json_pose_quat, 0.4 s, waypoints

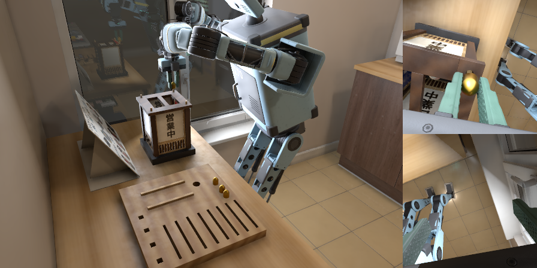R 259 -399 346, 0 0 -100, 0 -100 0, 110. L 399 -94 276, 1 0 -100, -99 -14 -1, 21. Base. Camera 673 1187 757, -26 -83 -49, -95 31 -1
{"right": {"position": [0.259, -0.399, 0.346], "rotation": [0.001, -1.000, 0.000, 0.001], "gripper": 0.110}, "left": {"position": [0.399, -0.094, 0.276], "rotation": [0.003, -0.756, 0.655, -0.002], "gripper": 0.021}, "base": [0.000, 0.000, 0.000]}

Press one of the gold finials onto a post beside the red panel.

{"right": {"position": [0.258, -0.399, 0.346]}, "left": {"position": [0.399, -0.094, 0.266], "gripper": 0.000}}
